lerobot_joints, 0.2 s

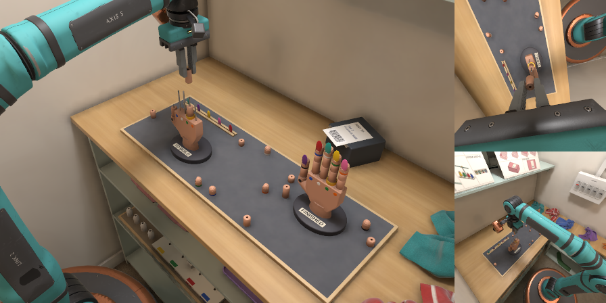R joints -22 -9 92 -1 97 -82, 515 180 1123, 0 -1 -100, -97 -24 0, 17. Camera 225 -632 1604, 33 68 -66, 90 -44 0
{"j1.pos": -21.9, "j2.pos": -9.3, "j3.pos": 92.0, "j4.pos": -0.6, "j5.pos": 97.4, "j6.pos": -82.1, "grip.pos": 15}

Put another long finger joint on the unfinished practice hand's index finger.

{"j1.pos": -26.4, "j2.pos": -9.3, "j3.pos": 93.3, "j4.pos": 0.1, "j5.pos": 96.2, "j6.pos": -80.7, "grip.pos": 0}
